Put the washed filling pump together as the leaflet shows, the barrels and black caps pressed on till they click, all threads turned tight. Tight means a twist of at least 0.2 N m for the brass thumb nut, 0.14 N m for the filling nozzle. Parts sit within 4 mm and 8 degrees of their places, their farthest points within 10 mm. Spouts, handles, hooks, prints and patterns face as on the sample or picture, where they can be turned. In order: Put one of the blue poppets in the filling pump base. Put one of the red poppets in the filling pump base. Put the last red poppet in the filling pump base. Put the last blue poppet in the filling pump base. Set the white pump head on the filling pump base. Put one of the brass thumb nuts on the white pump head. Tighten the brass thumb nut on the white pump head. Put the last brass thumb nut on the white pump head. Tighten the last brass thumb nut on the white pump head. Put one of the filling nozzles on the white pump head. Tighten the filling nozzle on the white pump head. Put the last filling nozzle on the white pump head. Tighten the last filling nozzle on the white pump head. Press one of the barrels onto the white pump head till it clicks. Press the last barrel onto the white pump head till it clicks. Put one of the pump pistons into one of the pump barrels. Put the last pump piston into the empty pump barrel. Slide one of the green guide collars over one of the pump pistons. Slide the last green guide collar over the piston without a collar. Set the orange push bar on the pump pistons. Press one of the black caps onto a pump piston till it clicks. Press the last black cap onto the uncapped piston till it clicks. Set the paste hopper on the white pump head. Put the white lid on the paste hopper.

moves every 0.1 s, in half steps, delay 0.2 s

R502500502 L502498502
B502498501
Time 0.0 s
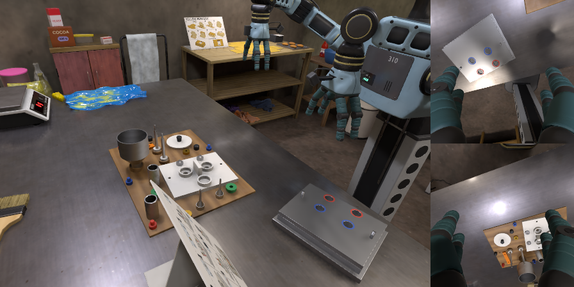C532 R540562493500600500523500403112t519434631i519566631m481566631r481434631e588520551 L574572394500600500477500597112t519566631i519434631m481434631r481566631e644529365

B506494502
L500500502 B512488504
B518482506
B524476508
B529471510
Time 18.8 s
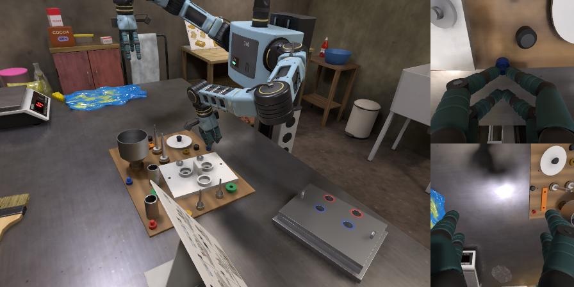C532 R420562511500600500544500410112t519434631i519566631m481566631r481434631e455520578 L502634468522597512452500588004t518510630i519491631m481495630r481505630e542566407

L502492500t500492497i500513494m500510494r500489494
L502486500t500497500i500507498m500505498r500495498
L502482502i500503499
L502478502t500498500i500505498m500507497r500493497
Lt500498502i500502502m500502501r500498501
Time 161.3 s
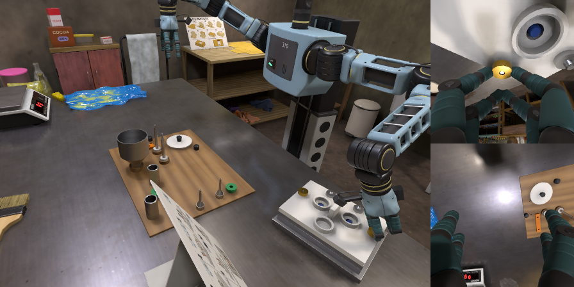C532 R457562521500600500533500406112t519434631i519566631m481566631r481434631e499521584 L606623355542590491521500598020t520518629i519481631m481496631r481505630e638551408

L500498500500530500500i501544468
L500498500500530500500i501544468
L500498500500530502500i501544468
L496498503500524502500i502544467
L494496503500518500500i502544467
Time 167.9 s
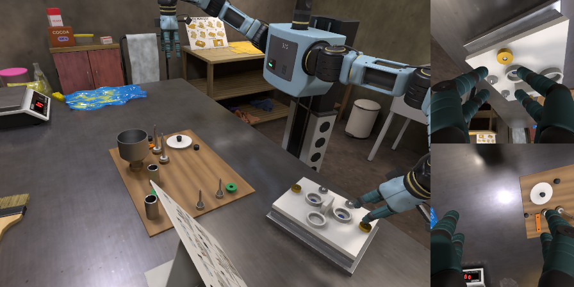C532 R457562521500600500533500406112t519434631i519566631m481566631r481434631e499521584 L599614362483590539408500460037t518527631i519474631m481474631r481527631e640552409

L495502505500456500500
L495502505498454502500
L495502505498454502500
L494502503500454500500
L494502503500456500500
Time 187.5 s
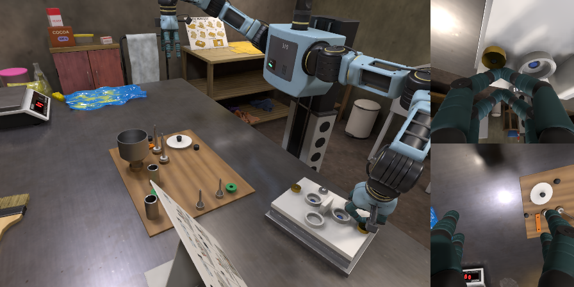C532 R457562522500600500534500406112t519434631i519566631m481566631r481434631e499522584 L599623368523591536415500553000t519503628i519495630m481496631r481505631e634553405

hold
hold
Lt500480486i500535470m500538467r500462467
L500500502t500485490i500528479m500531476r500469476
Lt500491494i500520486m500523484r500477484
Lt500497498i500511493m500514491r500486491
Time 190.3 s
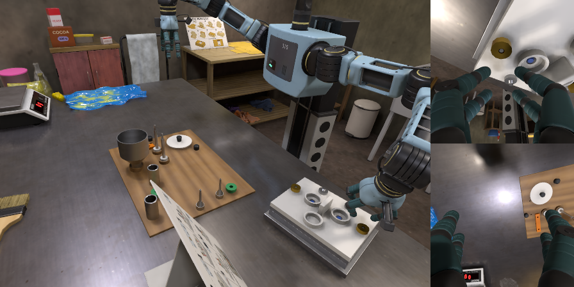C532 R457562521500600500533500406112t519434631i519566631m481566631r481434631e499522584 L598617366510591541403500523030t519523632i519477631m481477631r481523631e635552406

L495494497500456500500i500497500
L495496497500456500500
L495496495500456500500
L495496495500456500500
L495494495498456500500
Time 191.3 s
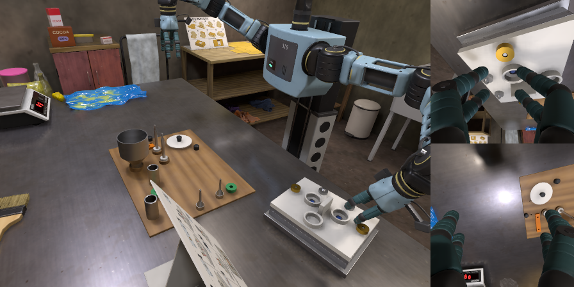C532 R457562521500600500533500406112t519434631i519566631m481566631r481434631e499522584 L595616363481591538411500454037t519527631i519474631m481474631r481527631e641553410

L495496495500456500500
L497498494500456500500
L497498494498458500500
L497500496498462500500
L500500498498470502500
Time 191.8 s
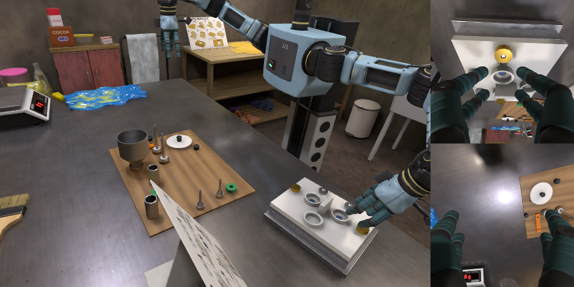C532 R457562521500600500533500406112t519434631i519566631m481566631r481434631e499522584 L593616361470591529432501427037t519527631i519474631m481474631r481527631e645553413

hold
hold
L500498502500498500500
hold
hold
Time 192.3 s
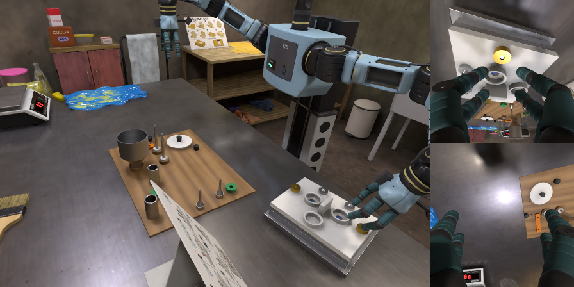C532 R457562521500600500533500406112t519434631i519566631m481566631r481434631e499522584 L593616360465591523445500417037t519527631i519474631m481474631r481527631e647552415

L503512504
L502526502
L502536502e495510495
L502536502e495512495
L502524502e497510496
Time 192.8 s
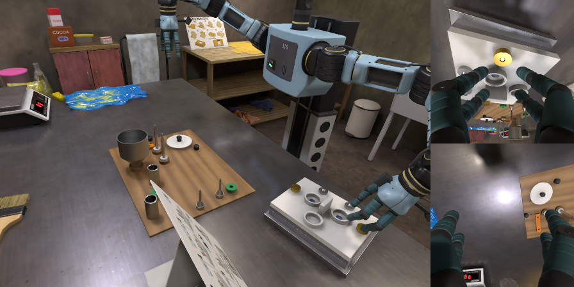C532 R457562521500600500533500406112t519434631i519566631m481566631r481434631e499522584 L593620360465591523445500416037t519527631i519474631m481474631r481527631e646553414

hold
hold
Lt500496500i500504500m500504500r500496500
Lt500493499i500513497m500513497r500487497
Lt500497500i500503500m500503500r500496500
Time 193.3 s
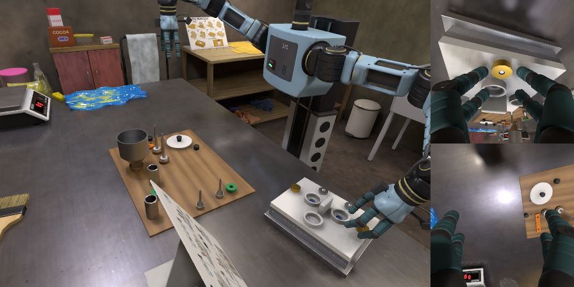C532 R457562521500600500533500406112t519434631i519566631m481566631r481434631e499522584 L593623360465591523445500416037t519526631i519474631m481474631r481527631e646554414

Lt500491498i500515496m500515496r500485496
Lt500501501i500498501m500497501r500503501
Li500497501
Lt500503501i500496501
Li500498500m500496501
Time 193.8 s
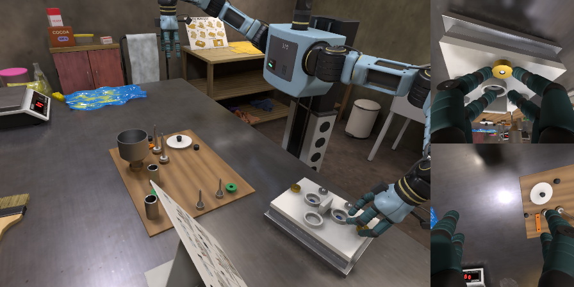C532 R457562521500600500533500406112t519434631i519566631m481566631r481434631e499522584 L593623360465591523445500416026t519521631i519479631m481483630r481517630e646554414

hold
Li500501500
L501498504500502500500i500501500
L503498504500512500500
L503498504500522500500
L503500504500520500500
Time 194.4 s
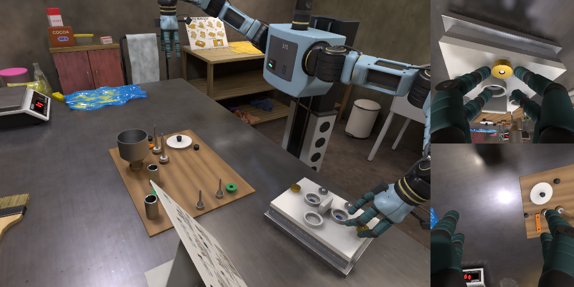C532 R457562521500600500533500406112t519434631i519566631m481566631r481434631e499522584 L593623360465591524443500418030t519523631i519477631m481478631r481522631e645554414

hold
hold
Lt500495500i500506500m500505500r500496500
hold
Lt500495500i500506500m500505500r500496500
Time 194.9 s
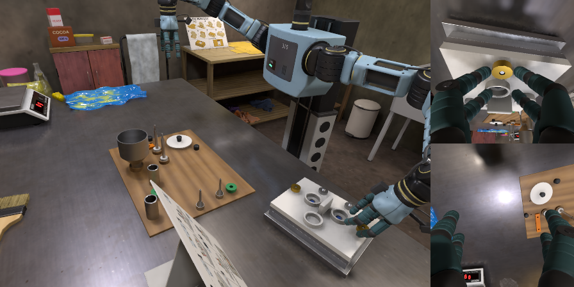C532 R457562521500600500533500406112t519434631i519566631m481566631r481434631e499522584 L593623361467591527436500423027t519522631i519478631m481479631r481521631e644554413

Lt500500499i500500499m500505500r500496500
Li500500499m500505500r500496500
Lm500505500r500496500
Lm500505500r500496500
Lt500501500m500505500r500496500
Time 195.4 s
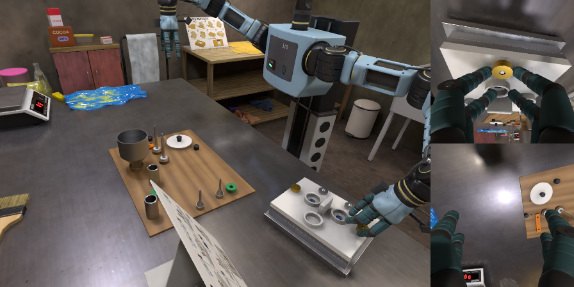C532 R457562521500600500533500406112t519434631i519566631m481566631r481434631e499522584 L593623361467591527436500423026t519521631i519479631m481486631r481515631e644554413

Lm500505500r500496500
Lm500505500r500496500
Lm500505500r500496500
Lr500496500
Lr500496500
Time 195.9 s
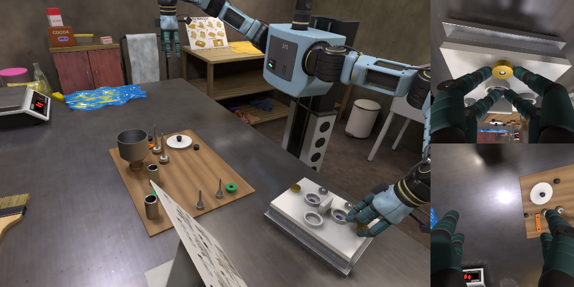C532 R457562521500600500533500406112t519434631i519566631m481566631r481434631e499522584 L593623361467591527436500423027t519522631i519479631m481493631r481510631e644554413

Lr500495500
Lt500494498i500510497m500510495r500491496
Lt500482493i500528487m500527483r500475484
Lt500472486i500542474m500539467r500463469
Lt500471484i500544469m500541462r500461464
L502496502500502500500r500461465
L503496504500516500500
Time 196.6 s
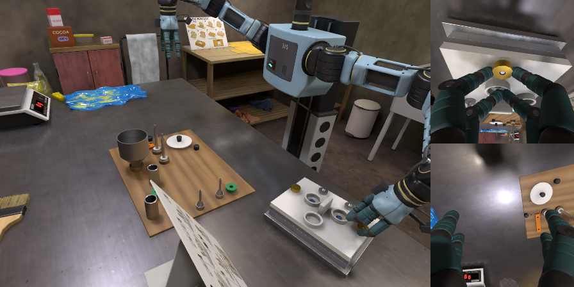C532 R457562521500600500533500406112t519434631i519566631m481566631r481434631e499522584 L593623361467591527436500423020t519518629i519482631m481496630r481505630e644554413

L505496503498532500500
L505496505498542500500t499472486
L505496505498546500500
L505496505500548500500
L502498502500494500500
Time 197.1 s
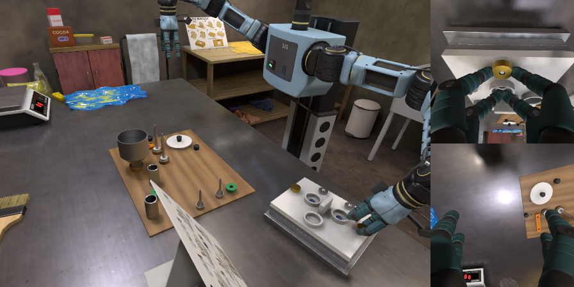C532 R457562521500600500533500406112t519434631i519566631m481566631r481434631e499522584 L594623362475590535419500441020t519517629i519482631m481496630r481505630e641554410

Li500544468
hold
hold
hold
L506498501498510500500
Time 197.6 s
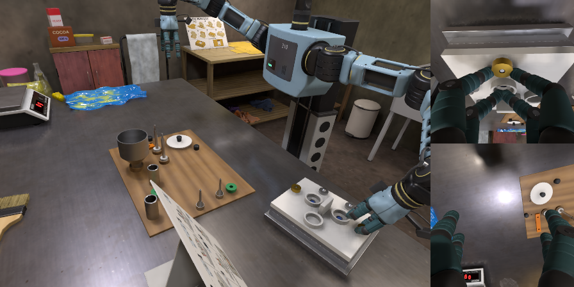C532 R457562521500600500533500406112t519434631i519566631m481566631r481434631e499522584 L593623362473590533423500437019t518517629i519482631m481496630r481505630e641554410

L506498501498520500500
L506498501500526500500
L506498501500528498500
L508498503500530498500
L508498503498530500500
L508498503498530500500
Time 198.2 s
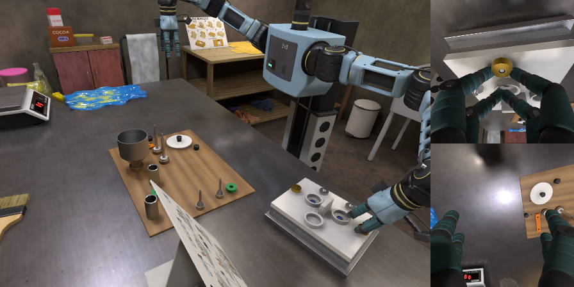C532 R457562521500600500533500406112t519434631i519566631m481566631r481434631e499522584 L594623362479590537414500450019t519517629i519482631m481496630r481505630e638554408

L508498501498528500500
L508498497498524500500
L507498495500516498500i499538471
L507498491498512498500t501478487i500533474m500543461r500459464
L504500497500510500500t501484491i500524483m500539466r500461468
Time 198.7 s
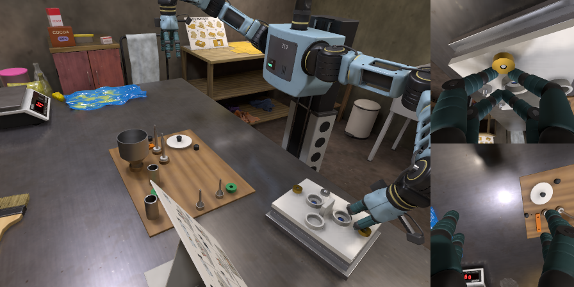C532 R457562522500600500533500406112t519434631i519566631m481566631r481434631e499522584 L595623363487591540405500470000t518507626i519499624m481496630r481505630e636554407

L502500500500510500500t501507506i500490509m500500501r500499501
L502500500500508500500t501506506e497506496
L500502500500506500500t501504504i500492507e498506498
Lt500499502i500498503m500502499e500506500
Lt500499500i500502500m500505498r500496498
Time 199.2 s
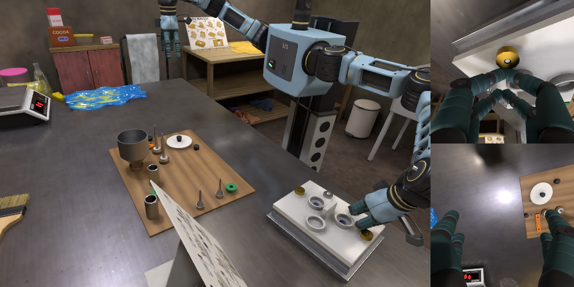C532 R457562521500600500534500406112t519434631i519566631m481566631r481434631e499522584 L596623362490591541403500476000t518511630i519494629m481494632r481507632e635554406

Lt500487494i500518490m500523487r500478488
Lt500477486i500532476m500537472r500464473
Li500529478
Lt500478486i500530476m500537469r500462469
L500498502t501479487i500529477m500536470r500463471
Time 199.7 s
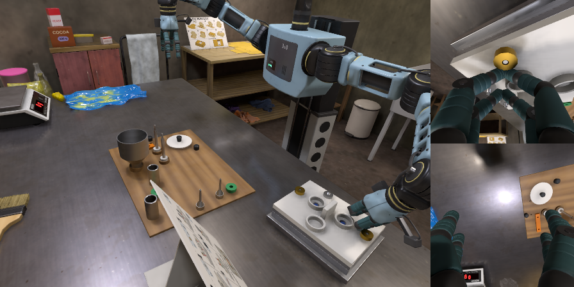C532 R457562521500600500533500406112t519434631i519566631m481566631r481434631e499522584 L596623363490590542403500477000t518507629i519498628m481496631r481505631e635554406

L500498502500496500500t501489493i500517488m500523483r500476483
L500498502500494500500t501505500i500494500m500498497r500501497
Lt500514502i500480503m500483500r500516500
Lt500514502i500480503m500483501r500517501
Lm500486501
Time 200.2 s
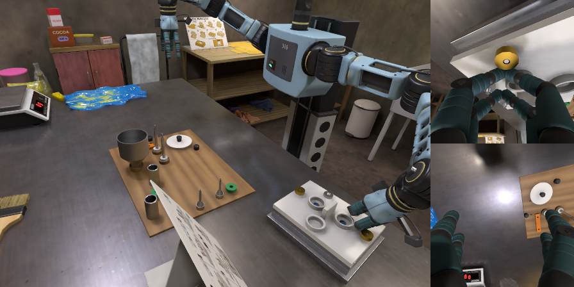C532 R457562521500600500534500406112t519434631i519566631m481566631r481434631e499522584 L595623363489590541403500475004t519513629i519493629m481491630r481508630e635554406

hold
hold
L499498496498498500500t500503500i500496500m500496500r500504500
L499498490498494500500
L500498484498492500500
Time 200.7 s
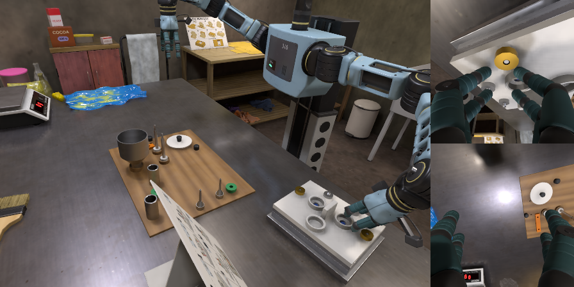C532 R457562521500600500533500406112t519434631i519566631m481566631r481434631e499522584 L595623362489590541403500474030t519523631i519477631m481477631r481523631e635554406

L500498484
L502498484500496500500
L504498483
L505498489500498500500
hold
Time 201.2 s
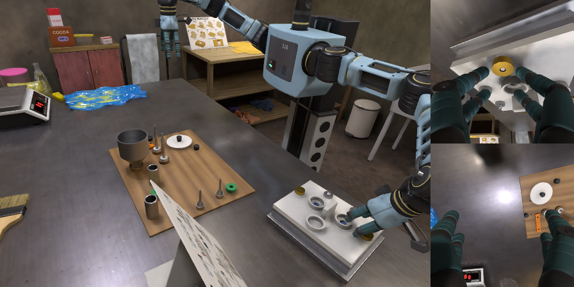C532 R457562521500600500533500406112t519434631i519566631m481566631r481434631e499522584 L595623358487591541405500470034t519525631i519475631m481475631r481525631e632555404

hold
hold
L500498502498502500500
L500498502498504500500t500495500i500505500m500505500r500495500
hold
Lt500495500m500505500r500495500
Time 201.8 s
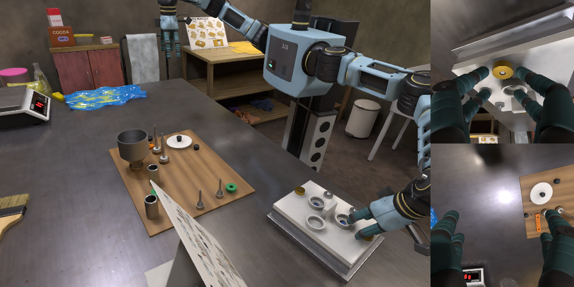C532 R457562521500600500533500406112t519434631i519566631m481566631r481434631e499522584 L595623357487591540404500471033t519524631i519475631m481476631r481525631e632555404

Lt500495500i500505500m500505500r500495500
Lt500495500i500500501m500505500r500495500
Lt500501500i500499500m500505500r500495500
Lm500505500r500495500
Lm500505500r500495500
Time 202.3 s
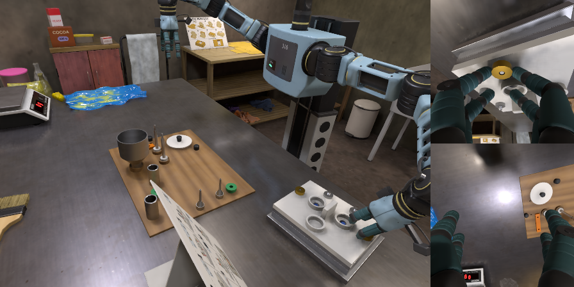C532 R457562521500600500533500406112t519434631i519566631m481566631r481434631e499522584 L595623357488591540404500471025t519519632i519478632m481483631r481517631e632555404

Li500501500m500505500r500495500
Lm500505500r500495500
Lm500505500r500495500
Lm500505500r500495500
Lm500505500r500495500
